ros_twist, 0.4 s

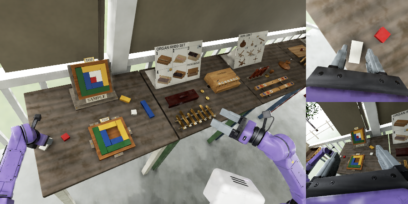R 413 -153 470, 63 73 -26, 69 -68 -24, 94. L 454 568 50, 33 -9 -94, -25 -97 0, 49. Base. Camera 47 239 1003, 59 -19 -78, -2 -97 22

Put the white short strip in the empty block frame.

right_twist: {linear: {x: 0.000, y: 0.000, z: 0.000}, angular: {x: 0.00, y: 0.00, z: 0.00}}
right_gripper: {position: 0.094}
left_twist: {linear: {x: 0.001, y: -0.001, z: -0.034}, angular: {x: 0.00, y: 0.00, z: 0.00}}
left_gripper: {position: 0.049}
cmd_vel: {linear: {x: 0.000, y: 0.000}, angular: {z: 0.000}}
